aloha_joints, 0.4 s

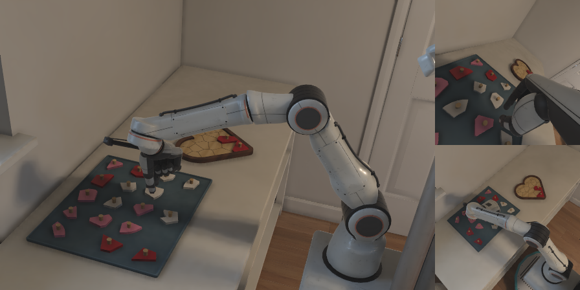R joints -14 29 82 -66 93 81, 683 11 872, 0 -2 -100, 11 -99 2, 5, tips 21 47 176, 23 86 178, 9 62 105, -14 58 94, -31 56 84. Torso joints 364. Base. Camera 157 1191 1775, 24 -83 -50, -95 -31 7
[-0.241, 0.509, 1.433, -1.156, 1.623, 1.411, 0.04, 0.021, 0.047, 0.176, 0.023, 0.086, 0.178, 0.009, 0.062, 0.105, -0.014, 0.058, 0.094, -0.031, 0.056, 0.084, 0.364, 0.000, 0.000, 0.000]

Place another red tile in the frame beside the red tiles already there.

[-0.380, 0.571, 1.332, -1.150, 1.623, 1.358, 0.04, 0.021, 0.047, 0.177, 0.022, 0.086, 0.178, 0.008, 0.062, 0.106, -0.014, 0.058, 0.094, -0.030, 0.056, 0.084, 0.364, 0.000, 0.000, 0.000]
